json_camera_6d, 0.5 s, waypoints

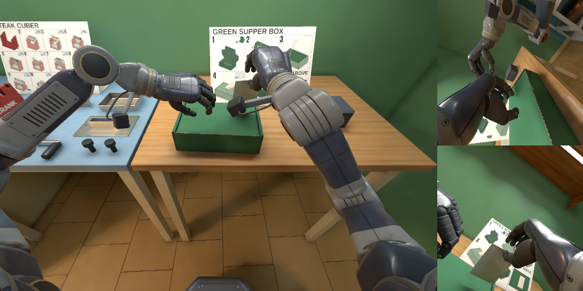R 83 -181 441, -14 -14 98, -9 -98 -16, 17, tips 15 31 124, 21 63 125, 4 63 125, -12 64 122, -28 66 109. L -50 -94 468, 33 27 90, -94 16 29, 29, tips 15 -24 124, 21 -67 125, 4 -69 125, -13 -70 122, -27 -72 109. Base. Head 0 45. Camera 1270, 0 -71 -71
{"right": {"position": [0.083, -0.181, 0.441], "rotation": [-0.987, 0.105, -0.121, -0.086, -0.984, -0.157], "gripper": 0.017, "thumb": [0.015, 0.031, 0.124], "index": [0.021, 0.063, 0.125], "middle": [0.004, 0.063, 0.125], "ring": [-0.012, 0.064, 0.122], "little": [-0.028, 0.066, 0.109]}, "left": {"position": [-0.050, -0.094, 0.468], "rotation": [0.066, 0.948, -0.310, -0.942, 0.161, 0.293], "gripper": 0.029, "thumb": [0.015, -0.024, 0.124], "index": [0.021, -0.067, 0.125], "middle": [0.004, -0.069, 0.125], "ring": [-0.013, -0.070, 0.122], "little": [-0.027, -0.072, 0.109]}, "base": [0.000, 0.000, 0.000], "head": [-0.001, 0.785]}

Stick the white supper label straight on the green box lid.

{"right": {"position": [0.014, -0.208, 0.474], "rotation": [-1.000, -0.014, -0.025, 0.019, -0.980, -0.196], "gripper": 0.018, "thumb": [0.015, 0.031, 0.125], "index": [0.021, 0.063, 0.125], "middle": [0.004, 0.063, 0.125], "ring": [-0.012, 0.064, 0.122], "little": [-0.028, 0.065, 0.109]}, "left": {"position": [-0.055, -0.131, 0.496], "rotation": [0.216, 0.818, -0.534, -0.841, 0.433, 0.324], "gripper": 0.029, "thumb": [0.014, -0.025, 0.124], "index": [0.021, -0.069, 0.125], "middle": [0.004, -0.070, 0.125], "ring": [-0.013, -0.069, 0.122], "little": [-0.027, -0.072, 0.109]}, "base": [0.000, 0.000, 0.000], "head": [0.000, 0.785]}
